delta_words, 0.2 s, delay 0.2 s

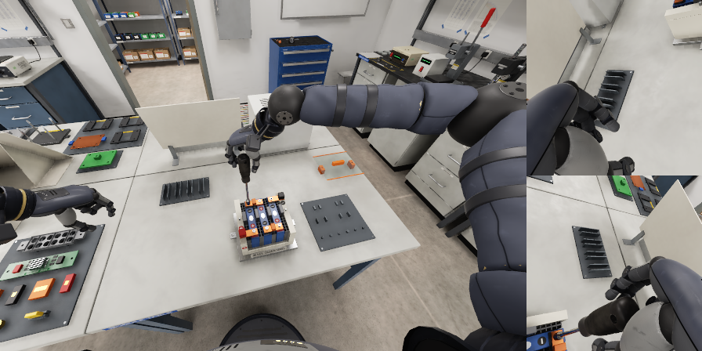R -53 370 375, 1 100 1, -89 0 46, 44, tips 15 17 125, 23 76 126, 7 77 126, -10 41 66, -21 40 60. L -418 432 239, 0 100 0, -53 0 -85, 19, tips 15 -23 125, 16 -70 125, 6 -43 74, -10 -40 66, -21 -39 59. Base. Camera 675, 0 74 67, 100 0 0

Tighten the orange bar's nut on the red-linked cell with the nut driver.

R right 1 down 1 away 1 ccw 38 open 1t500500500i500500500m500500500r500500500l499500499 L right 0 close 1t500500500i500500500m500499500r500500500l500500500 B500500500
